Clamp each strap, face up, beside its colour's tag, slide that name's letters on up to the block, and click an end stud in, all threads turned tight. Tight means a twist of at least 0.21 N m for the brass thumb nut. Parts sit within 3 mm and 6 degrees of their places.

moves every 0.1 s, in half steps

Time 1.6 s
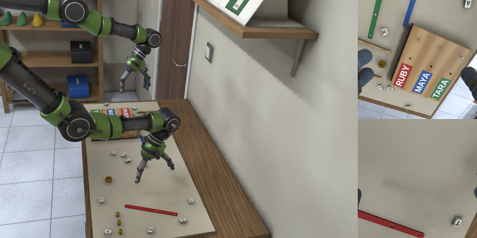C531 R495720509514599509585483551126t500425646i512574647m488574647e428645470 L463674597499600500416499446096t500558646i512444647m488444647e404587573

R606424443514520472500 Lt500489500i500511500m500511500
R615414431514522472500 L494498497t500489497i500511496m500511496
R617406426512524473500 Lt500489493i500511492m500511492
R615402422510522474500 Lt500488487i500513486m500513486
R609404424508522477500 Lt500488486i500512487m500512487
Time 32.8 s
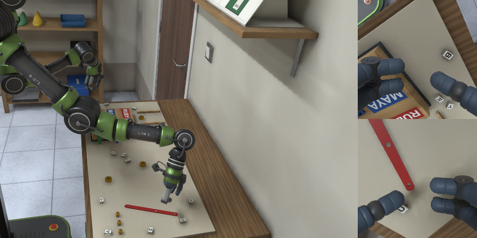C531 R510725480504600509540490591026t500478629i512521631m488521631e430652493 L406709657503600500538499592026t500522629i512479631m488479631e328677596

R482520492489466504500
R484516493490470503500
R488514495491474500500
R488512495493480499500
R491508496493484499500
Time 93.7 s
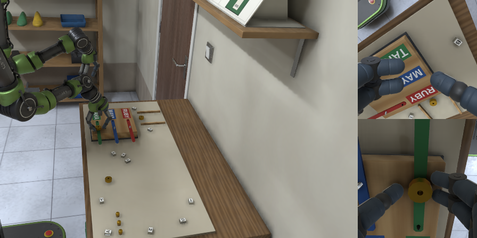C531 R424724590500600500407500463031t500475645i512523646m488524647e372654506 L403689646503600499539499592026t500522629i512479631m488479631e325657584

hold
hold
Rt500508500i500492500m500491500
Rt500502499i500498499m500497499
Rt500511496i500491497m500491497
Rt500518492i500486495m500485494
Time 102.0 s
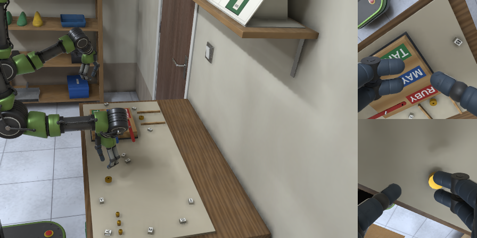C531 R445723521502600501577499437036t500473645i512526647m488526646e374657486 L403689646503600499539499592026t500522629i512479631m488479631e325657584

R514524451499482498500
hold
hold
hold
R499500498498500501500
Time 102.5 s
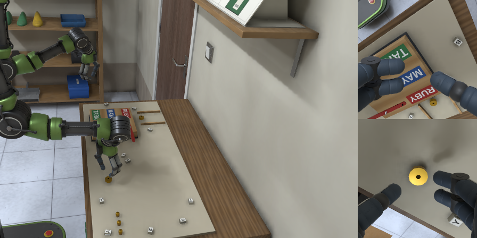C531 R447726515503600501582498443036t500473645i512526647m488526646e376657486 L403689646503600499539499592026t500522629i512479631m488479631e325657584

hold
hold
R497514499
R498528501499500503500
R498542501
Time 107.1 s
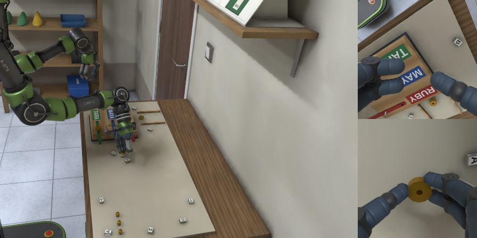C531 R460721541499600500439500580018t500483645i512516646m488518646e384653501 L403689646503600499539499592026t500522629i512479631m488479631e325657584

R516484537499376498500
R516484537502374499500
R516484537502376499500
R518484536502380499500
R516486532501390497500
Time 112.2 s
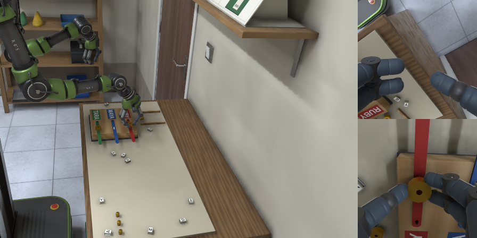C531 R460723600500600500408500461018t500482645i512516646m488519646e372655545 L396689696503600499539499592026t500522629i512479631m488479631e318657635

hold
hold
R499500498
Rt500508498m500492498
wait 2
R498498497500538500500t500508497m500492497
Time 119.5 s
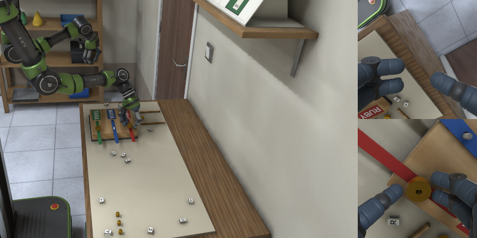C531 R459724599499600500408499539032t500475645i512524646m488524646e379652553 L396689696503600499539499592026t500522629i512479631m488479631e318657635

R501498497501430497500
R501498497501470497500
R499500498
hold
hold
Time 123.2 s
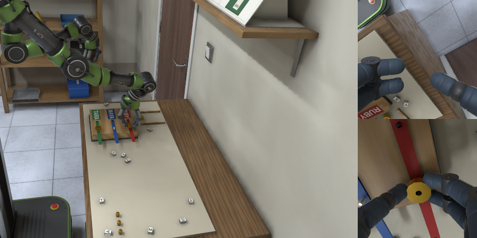C531 R459724600501600499600499497018t500481644i512515645m488517646e405638561 L396689696503600499539499592026t500522629i512479631m488479631e318657634

R502496499503642501500
R502498499504644500500
R501498497503644498500
R501496497503642498500
R501496497503642498500
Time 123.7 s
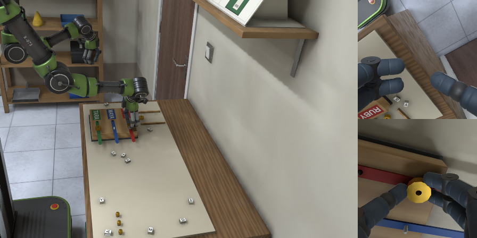C531 R459724600500600499548499413018t500481644i512515645m488517646e391649550 L396689696503600499539499592026t500522629i512479631m488479631e318657634

R501496497503642498500
R500498496503642498500
R500496496503638498500
R498496497503630496500
R499496498503616496500
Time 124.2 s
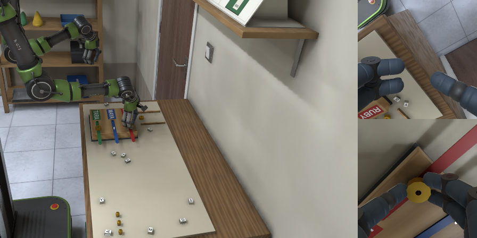C531 R460724600499600499451499413018t500481645i512515645m488517646e376655545 L396689696503600499539499592026t500522629i512479631m488479631e318657634

R499496498503578496500
hold
hold
R500496500
Rt500507498i500498500m500494498
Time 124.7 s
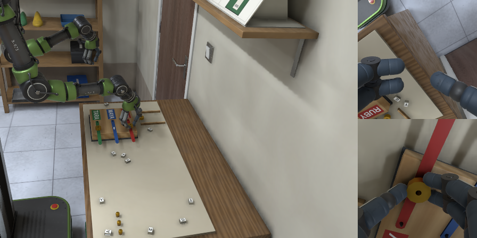C531 R460724600500600501425500434018t500481644i512515645m488517646e373655544 L396689696503600499539499592026t500522629i512479631m488479631e318657634

hold
Ri500497499
hold
R500496500
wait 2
R500494500499498498500t500504499i500497499m500495498
R500494500499488498500t500501500i500499500m500498500
R500496500500456500500t500499500i500501500m500501500
R500496500500422500500t500498500i500502500m500502500
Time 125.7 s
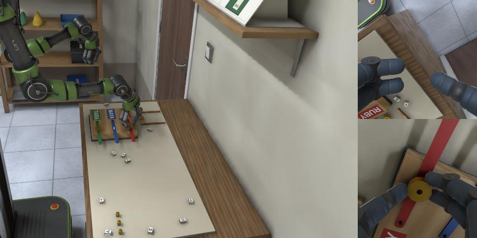C531 R460724600500600500431500428020t500481645i512517646m488520647e374655544 L396689696503600499539499592026t500522629i512479631m488479631e318657635

R499498498500392500500t500496500i500503500m500503500
R498498501500374500500t500496500i500503500m500503500
R498500501501364502500i500504500m500503500
R499498503503360501500
R498498501503360501500t500499500i500503500
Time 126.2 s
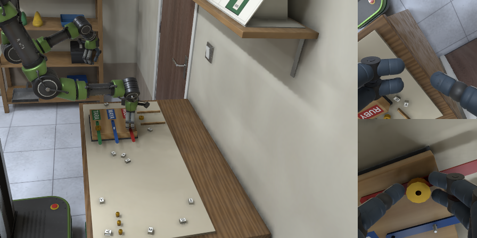C531 R460724600500600499512499401029t500477645i512521646m488524647e385652547 L396689696503600499539499592026t500522629i512479631m488479631e318657635

R496498500503360501500t500499500
R496496500500360500500
R494496501500360500500t500499500
R496496500498360501500i500501500
R495498498498360501500
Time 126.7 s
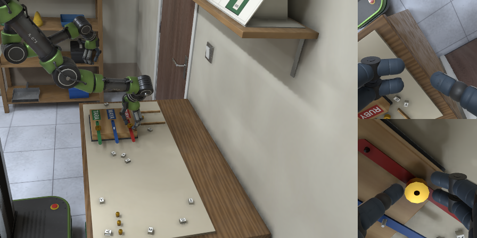C531 R459724601501600500591499459032t500475645i512523646m488524647e401642556 L396689696503600500539499592026t500522629i512479631m488479631e318657634

R495496498498360501500
R495498498498360501500
R495496498498360501500
R494498497498360501500
R495498496498360501500
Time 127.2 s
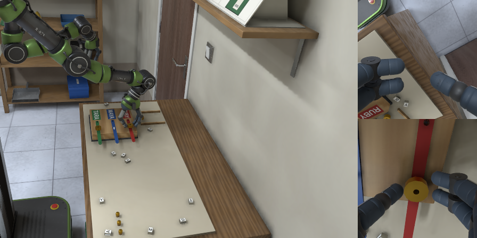C531 R459724600501600501582499557032t500475645i512524646m488524647e406635566 L396690696503600499539499592026t500522629i512479631m488479631e318657634

R497498495498360501500
R497498495497360499500
R497498495497360499500
R497498495499360498500
R500498496499360498500
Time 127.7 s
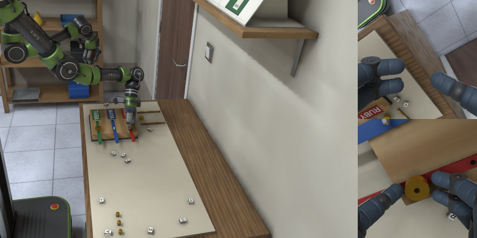C531 R459724600500600501494499600032t500475645i512524646m488524647e394643565 L396689696503600499539499592026t500522629i512479631m488479631e318657634

R500498496499360498500
R500498496499360498500
R500498496499360498500
R500498496499360498500
R501498497499390498500
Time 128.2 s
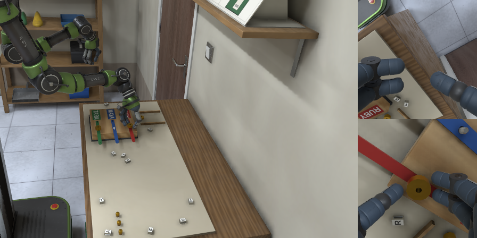C531 R459724600499600500411499546032t500475645i512524646m488524647e379652553 L396689696503600499539499592026t500522629i512479631m488479631e318657635

R501498497501434497500
hold
hold
hold
hold
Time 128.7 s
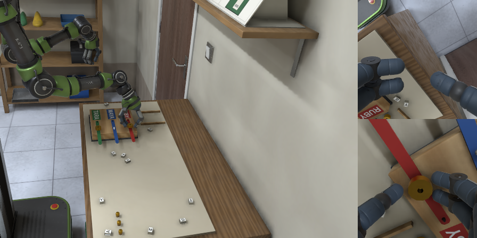C531 R460724600500600500402500519032t500475645i512524646m488524647e375654550 L396690696503600499539499592026t500522629i512479631m488479631e318657635

hold
hold
R496500497
hold
R496500497
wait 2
Rt500504500i500496500m500494499
Rt500511500i500489500m500488499
Ri500489500
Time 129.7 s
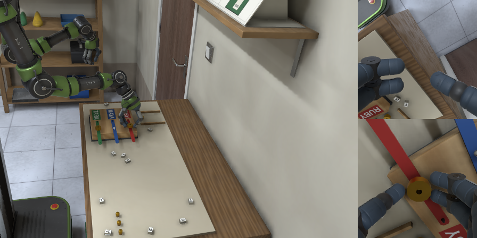C531 R459724599500600500402500519024t500479645i512521646m488520647e375654549 L396689696503600499539499592026t500522629i512479631m488479631e318657635

Rt500501499i500499499m500498499
Rt500504497i500499498m500495497
Rt500509495i500495497m500492496
R499500498500510500500
R497500499500550500500t500510497i500494499m500491498
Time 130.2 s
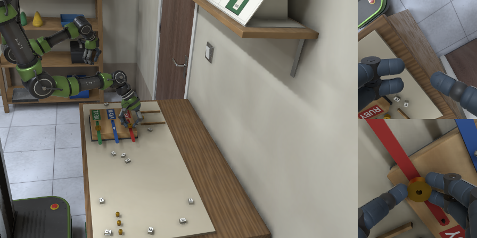C531 R459724599500600500402500520019t500481644i512517645m488518646e375654550 L396690696503600499539499592026t500522629i512479631m488479631e318657635

R495500498500594500500m500491497
R495500498500626500500
R497500499500638500500t500511496i500495498m500491497
R497500499498640501500
R497498499498640501500
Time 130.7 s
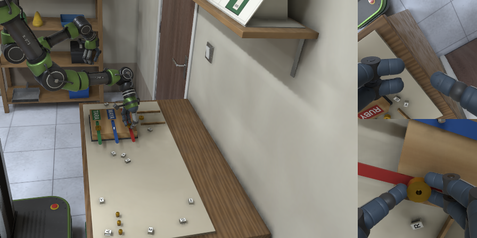C531 R459724599500600501448499586019t500481644i512517645m488517646e385648559 L396689696503600500539499592026t500522629i512479631m488479631e318657635

R496498500498640501500
R498498501498642501500
R498498501499642503500
R498498501501642502500
R498498501501640502500
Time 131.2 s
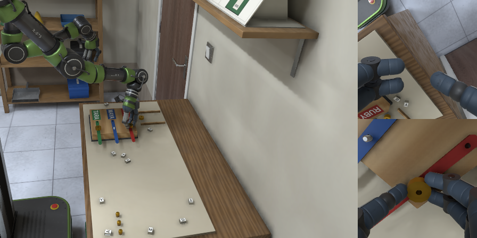C531 R458724600501600500547499588019t500481644i512517645m488517646e401638567 L396689696503600499539499592026t500522629i512479631m488479631e318657634

R501498502501642502500
R501498502501642502500
R501498502503642501500
R502498499503642501500
R502498499503642501500
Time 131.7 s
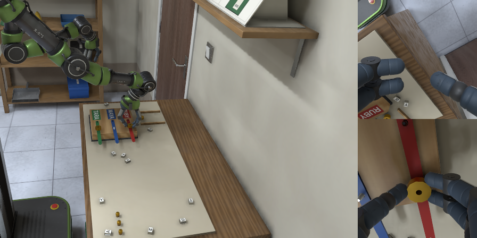C531 R459724600501600499600499505019t500481644i512517645m488517646e405637562 L396689696503600499539499592026t500522629i512479631m488479631e318657634

R502498499503642501500
R502498499504642500500
R503498498503642498500
R503498496503644498500
R503498496503644498500
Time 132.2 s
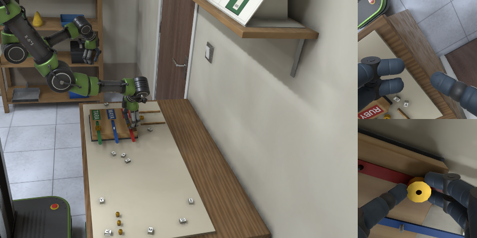C531 R459724601500600498556499417019t500481644i512517645m488517646e393648551 L396689696503600499539499592026t500522629i512479631m488479631e318657634

R502498495503644498500
R500498496503642498500
R500498496503640498500
R500498496503634496500
R500498496503624496500
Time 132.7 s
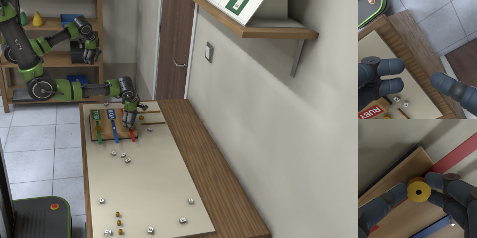C531 R460724600498600499458498409019t500481644i512517645m488517646e377654545 L396690696503600499539499592026t500522629i512479631m488479631e318657635

R498498497502592495500
R499498498503554496500
hold
R499498498501506497500
hold
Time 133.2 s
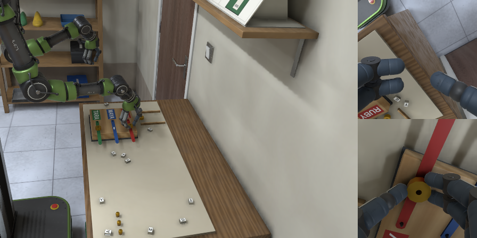C531 R460724600500600500425500434019t500481644i512517645m488517646e373655544 L396689696503600499539499592026t500522629i512479631m488479631e318657634

hold
R499498498500496500500t500507498i500497499m500494498
R499498498500488500500t500502500i500499500m500498500
R499498498500456500500t500499500i500501500m500501500
R499498498500422500500t500498500i500502500m500502500
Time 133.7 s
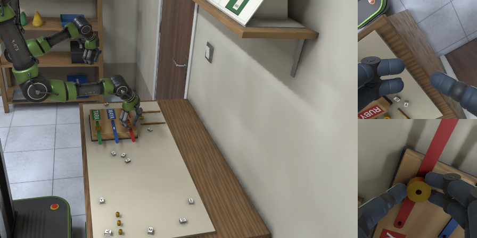C531 R460724600500600500430500428021t500480645i512517646m488518646e373655544 L396689696503600499539499592026t500522629i512479631m488479631e318657635

R500498500500392500500t500497500i500503500m500503500
R499498503500374500500m500503500
R499498503502364499500
R499498503502360499500i500502500m500502500
R498496501502360499500i500502500m500502500
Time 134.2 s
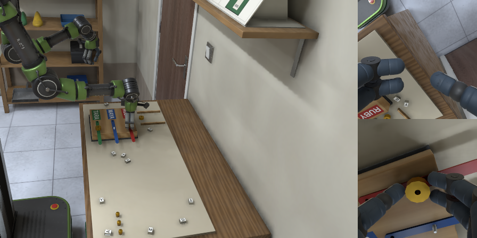C531 R459725600500600499512499401027t500477645i512520646m488521646e384652547 L396689696503600499539499592026t500522629i512479631m488479631e318657635

R498496501501360502500t500499500i500503500m500502500
R497496499501360502500m500502500
R497498499501360502500t500498501i500502501
R495498498500360500500
R496496500498358501500
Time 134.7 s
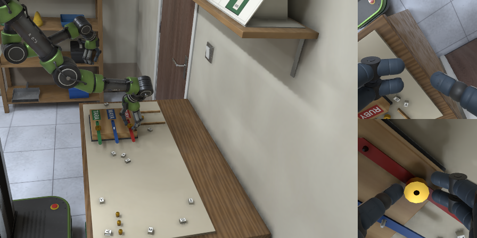C531 R459725600501600500586499450031t500475645i512523646m488524646e401642556 L396689696503600499539499592026t500522629i512479631m488479631e318657634

R495496498498360501500
R495496498498360501500
R494498497498360501500
R495498498498360501500
R496498497498360501500
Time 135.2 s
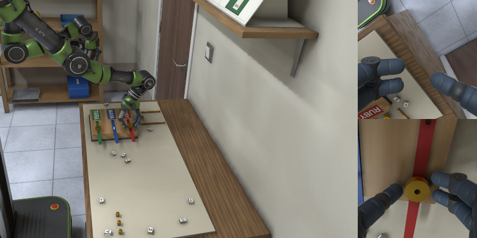C531 R459725600501600501582499557032t500475646i512524647m488524646e406635566 L396689696503600499539499592026t500522629i512479631m488479631e318657634

R498496497498360501500
R497498495497360499500
R497498495499360498500
R497498495499358498500
R499498494499358498500
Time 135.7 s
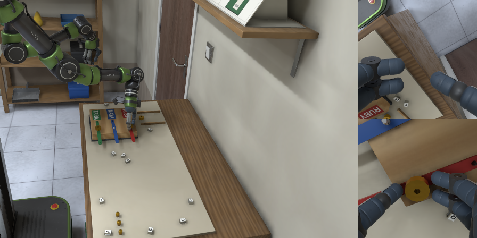C531 R459724600500600501493499600032t500475646i512524647m488524646e393643565 L396689696503600499539499592026t500522629i512479631m488479631e318657634

R499498494497360499500
R500498496499360498500
R501498497499360498500
R501500497499360498500
R501498497499388498500
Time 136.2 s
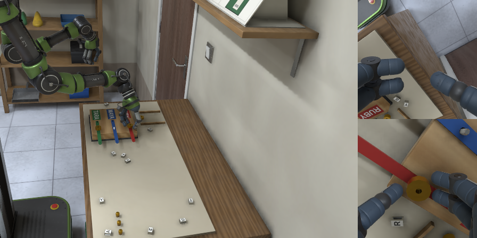C531 R459724600499600500411499545032t500475646i512524647m488524646e379652553 L396689696503600499539499592026t500522629i512479631m488479631e318657635

R501498497501434497500
hold
hold
hold
hold
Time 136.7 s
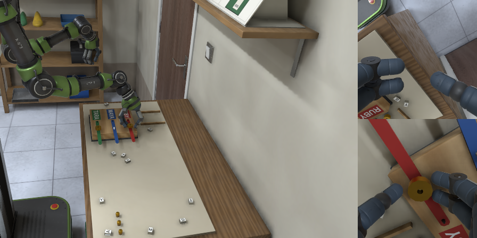C531 R460724600500600500402500518032t500475646i512524647m488524646e375654550 L396689696503600499539499592026t500522629i512479631m488479631e318657635

Rt500506500i500495500m500495500
Rt500512500i500488500m500489500
Rt500506500i500495500m500495500
Rt500503498i500497499m500498499
Rt500507496i500495497m500494497
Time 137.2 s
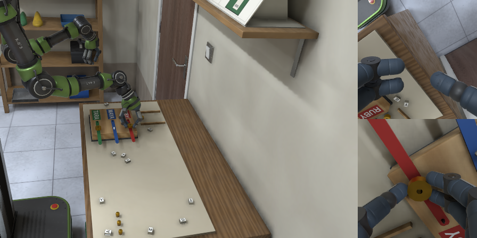C531 R459724600500600500402500518021t500481646i512518647m488520647e375654549 L396689696503600499539499592026t500522629i512479631m488479631e318657635

hold
R499498498500510500500
R496498497500550500500t500508497i500494498m500493498
R495498498500592500500t500507498
R495498498500624500500i500495499
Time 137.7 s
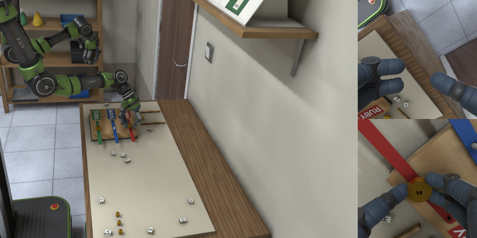C531 R459725599500600501408500540019t500482645i512517646m488519646e378653552 L396689696503600500539499592026t500522629i512479631m488479631e318657635

R495498498500638500500t500508497
R496498500500642500500t500510497i500495499m500492498
R496498500498642501500t500511496i500494498m500491497
R496498500498642501500t500512496i500493498
R497498502498642501500m500491497
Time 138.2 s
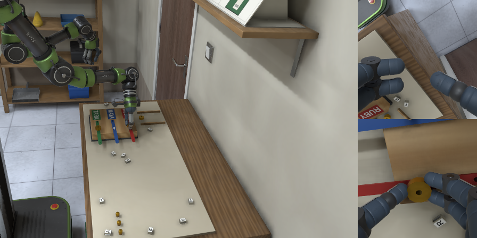C531 R459725600501600501486499599018t500482645i512516646m488518646e392644564 L396689696503600500539499592026t500522629i512479631m488479631e318657634

R498498501499642503500
R498498501501640502500
R498498501501640502500
R498498501501642502500
R500498500501642502500
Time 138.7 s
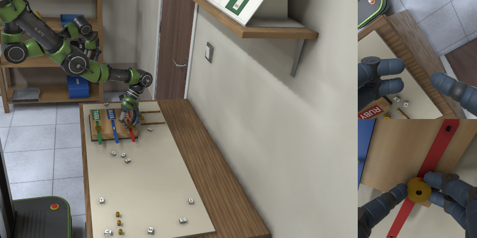C531 R458725600501600499578499563018t500482645i512516646m488518646e405635567 L396689696503600499539499592026t500522629i512479631m488479631e318657634

R500498500503642501500
R500498500503642501500
R502498499504644500500
R502498499504644500500
R502498499504644500500
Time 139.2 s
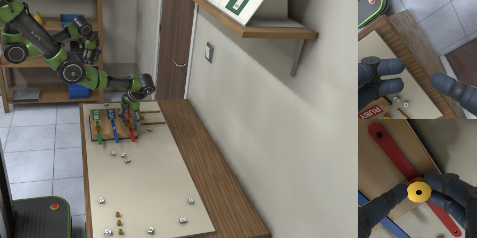C531 R459725601501600499594499465018t500482645i512516646m488518646e402641557 L396689696503600499539499592026t500522629i512479631m488479631e318657634

R501498497504642500500
R501498497504642500500
R501498497504642500500
R500498496503644498500
R500498496503644498500
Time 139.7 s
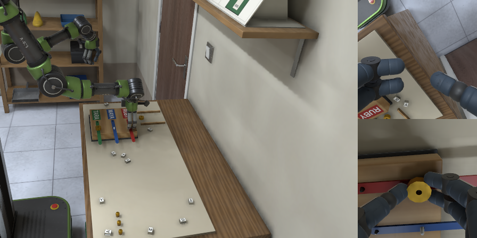C531 R459725600499600499518499402018t500482645i512516646m488518646e386651548 L396689696503600499539499592026t500522629i512479631m488479631e318657634

R500498496501642497500
R500498496503634496500
R498498497503624496500
R498496497504592495500
R499496498503554496500
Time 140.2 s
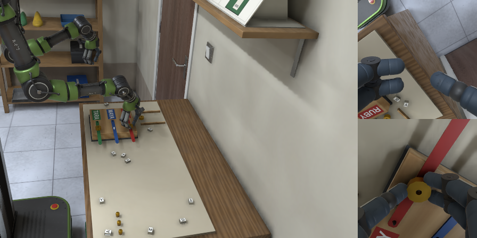C531 R460725600499600500431499427018t500482645i512516646m488518646e374655544 L396689696503600499539499592026t500522629i512479631m488479631e318657634

hold
hold
Rt500509497i500496498m500493498
Rt500507497i500497498
Rt500507498
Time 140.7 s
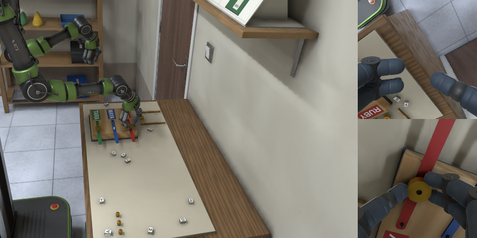C531 R460725600500600500425500434019t500482645i512517646m488519646e373655544 L396689696503600499539499592026t500522629i512479631m488479631e318657634

Ri500496499m500493498
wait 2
R499496498500496500500m500494498
R499496498500488500500t500503499i500498499m500497499
R499496498500456500500t500499500i500501500m500501500
R499496498500420500500t500498500i500502500m500502500
R497496499500390500500t500497500i500503500m500503500
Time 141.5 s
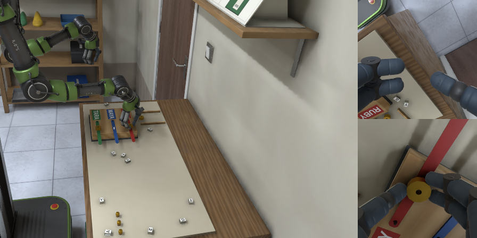C531 R460724600500600500440500420022t500479645i512518646m488520646e374655544 L396689696503600499539499592026t500522629i512479631m488479631e318657635

R498498501500374500500t500497500i500504500m500504500
R498498501502368499500m500503500
R499498503502366499500t500498500i500503500
R499498503503368501500
R498498501501368502500i500502500
